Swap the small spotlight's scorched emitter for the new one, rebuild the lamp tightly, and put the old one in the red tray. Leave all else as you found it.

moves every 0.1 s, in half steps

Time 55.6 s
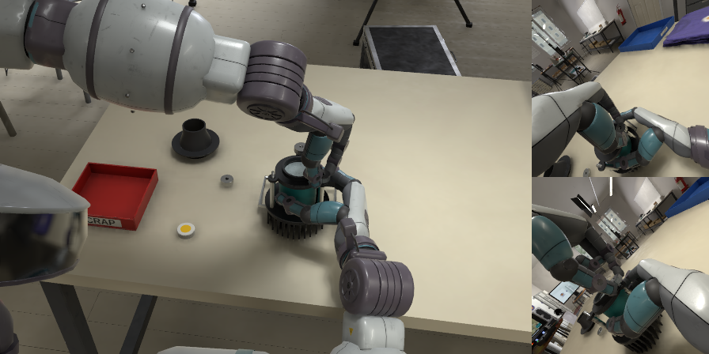C542 R514669433425520563564498577058t526518653i531595654m506596654e524727286 L523651426500600501441501419007t521462653i524424654m508446588e392577408

L501500504499476501500t502490498i501507498m500500496
L503500506499486501500t502489497i501509497m500500496
L503496506500494500500t502491498i501507498m500500496
L501498504500496500500t501495499i500503499m500500496
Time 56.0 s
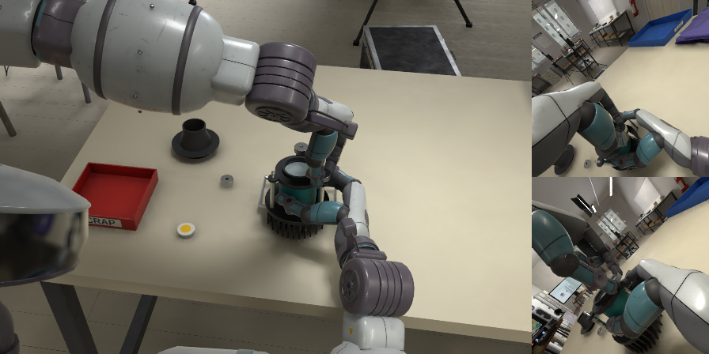C542 R514669433425520563564498577058t526518653i531595654m506596654e524727286 L523651426500600500449500414007t521462653i524424654m508446583e395576408

L501498504t501496499i500501500m500500496
Lm500499498e503492497
Li500503499
hold
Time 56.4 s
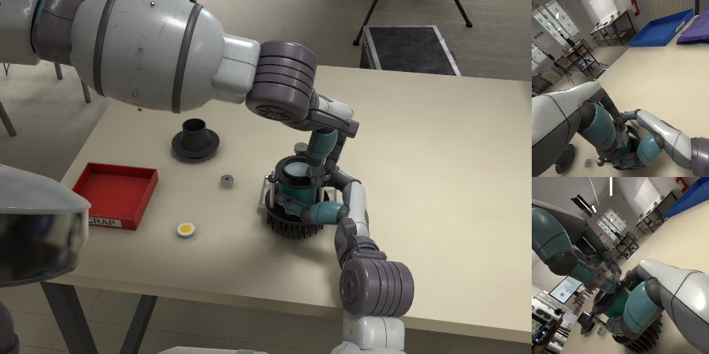C542 R514669433425520563564498577058t526518653i531595654m506596654e524727286 L523650426500600500450500413008t521463653i524423654m508445580e395574407

Lt502494499i501504499
L501500504t501496499i500502499
L501492504i500502500m500500501
L501480504t501497500
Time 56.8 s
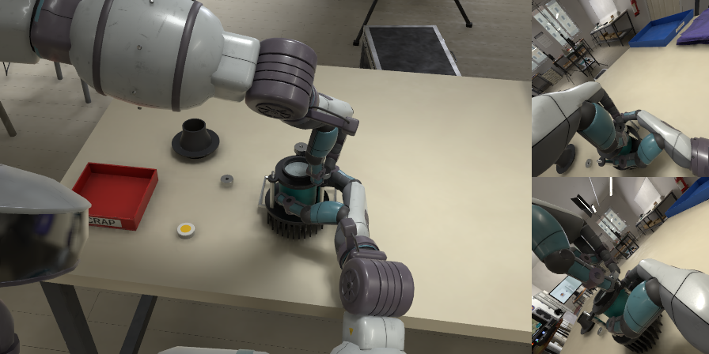C542 R514669433425520563564498577058t526518653i531595654m506596654e524727286 L523649426500600500450500413008t521462653i523422654m508445581e395574407

L503468506m500500502
L499462516500506500500i501504499
L490456532500516500500t501496499e469488497
L479464558500526500500m500500501e453502501
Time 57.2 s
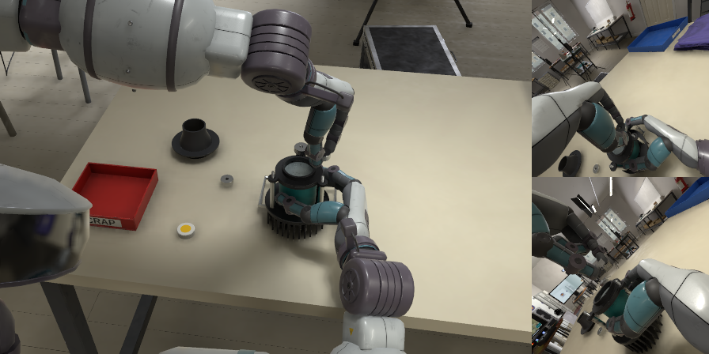C542 R514669433425520563564498577058t526518653i531595654m506596654e524727286 L521640430500600501444500417008t521462653i524422654m508445582e392572407

L467478583499532499500e445520507
L460502599499534499500e445542512
L459516606499536499500t500495499i500506499e448558515
L460538604500538500500t500494499m500500499e460570517
